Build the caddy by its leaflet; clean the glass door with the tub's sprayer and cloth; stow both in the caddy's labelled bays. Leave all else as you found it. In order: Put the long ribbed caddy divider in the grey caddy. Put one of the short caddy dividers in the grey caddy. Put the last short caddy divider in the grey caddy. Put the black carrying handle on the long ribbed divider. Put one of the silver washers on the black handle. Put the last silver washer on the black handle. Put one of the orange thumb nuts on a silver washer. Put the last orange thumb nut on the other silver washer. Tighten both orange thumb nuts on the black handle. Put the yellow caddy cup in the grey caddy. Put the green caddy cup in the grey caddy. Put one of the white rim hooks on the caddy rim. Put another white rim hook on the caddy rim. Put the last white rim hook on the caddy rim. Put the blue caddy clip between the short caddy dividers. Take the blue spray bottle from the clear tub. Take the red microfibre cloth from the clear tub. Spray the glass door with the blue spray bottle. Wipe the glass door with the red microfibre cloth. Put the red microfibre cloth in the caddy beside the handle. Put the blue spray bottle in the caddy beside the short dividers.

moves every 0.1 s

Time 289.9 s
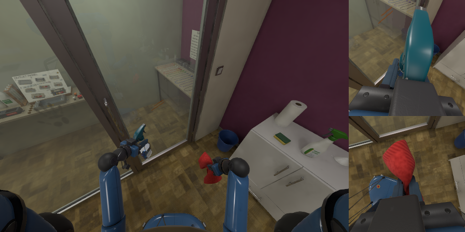C545 R555674323479590538587500549015e554657231 L456647350538548579590500457038e451658237

B520463542
B523458549
B526453555
B529449559
B531446564
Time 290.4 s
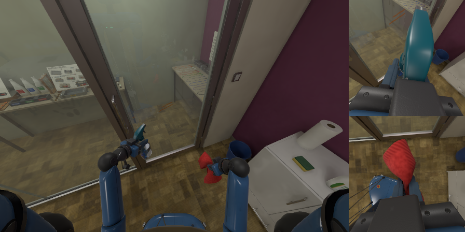C545 R554674323479590538587500549015e553657231 L456647350538548579590500457038e451658236

B532443567
B533441569
B535439571
B535439571
B534440571
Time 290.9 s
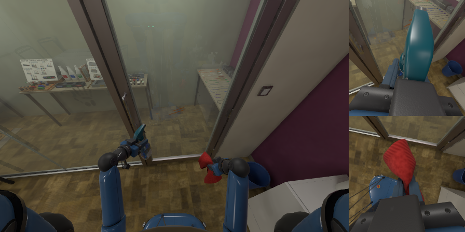C545 R554674323479590538587500549015e553657231 L456647350538548579590500457038e450658236

B534442569
B533444566
B530446563
B527450559
B525455553
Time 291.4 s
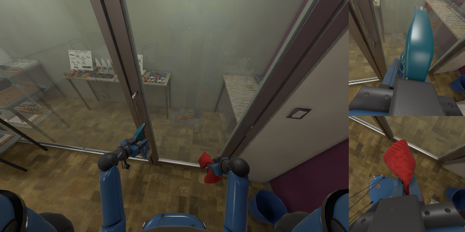C545 R554674322479590538587500549015e552657230 L456647350538548579590500457038e449658235

B522460547
B518465540
B514471532
B511478525
B508486517
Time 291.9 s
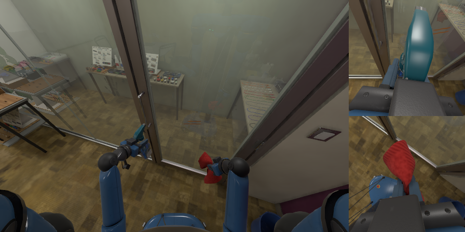C545 R554674322479590538587500549015e552657230 L456647350537548579590500457038e449658235

B504493508
hold
hold
hold
hold
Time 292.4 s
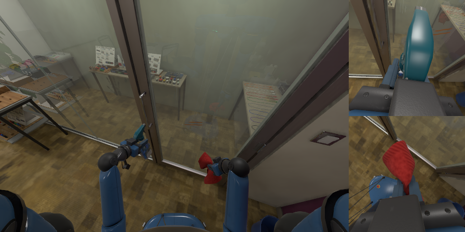C545 R554674323479590538587500549015e553657230 L456647350538548579590500457038e451658236

hold
hold
hold
hold
hold
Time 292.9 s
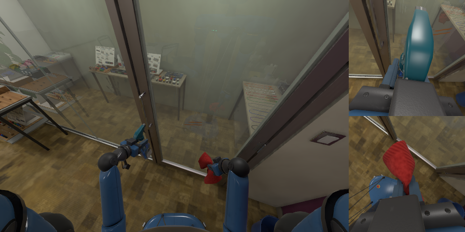C545 R554674322479590538587500549015e553657230 L456647350538548579590500457038e450658236

hold
L508507500
L518516500500501500500
L529527500
R499500501 L537536500500502500500
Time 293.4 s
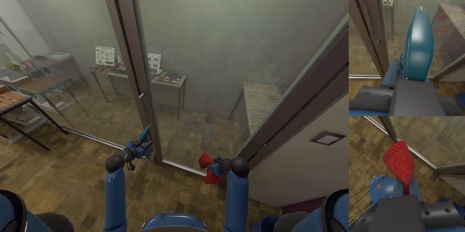C545 R554674322479590538587500549015e553657230 L463654351538548579590500456038e450658231

R494502509502498501500 L542541500
R487506521504496503500 L543542500500502500500
R479510536506494505500 L543543500
R473513547508493506500 L542543500499502499500
R469515553510492507500 L543542500499503499500
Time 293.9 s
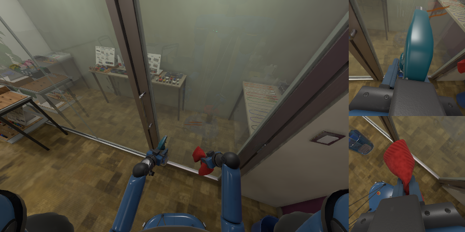C545 R545678337471585543583501555015e555658238 L486678351541548578589500454038e444657228

R468515553510492507500 L542541501500503500500
R469514552510492507500 L538537500
R469514550510491508500 L533531499500502500500
R469513542511490509500 L524522499
R468511531512488511500 L515513500
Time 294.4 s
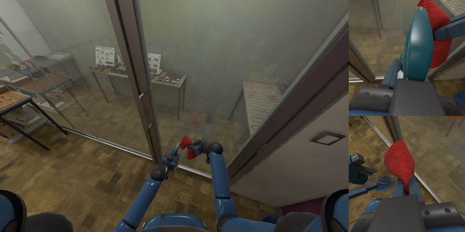C545 R528687364451571551573501568015e556658255 L505697352544547577587500450038e444658236

R466510518513485515500 L507506500
R465509508515482517500
R469507502514484516500 L500499499
R475505498510488513500
R480504497506493507500
